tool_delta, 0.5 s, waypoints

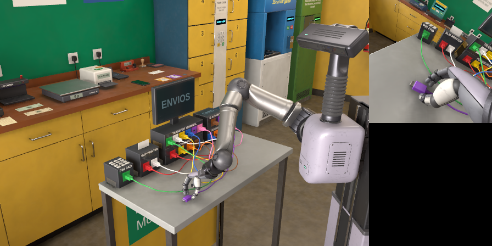R 13 749 1189, -27 94 -21, -61 0 79, 26, tips 12 20 104, 20 59 105, 5 59 105, -9 34 56. Base. Camera 1617, 0 36 93, 100 1 0

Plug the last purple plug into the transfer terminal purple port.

R499500504500500500487t500507500i500491500m500492500r500500500 B500500500
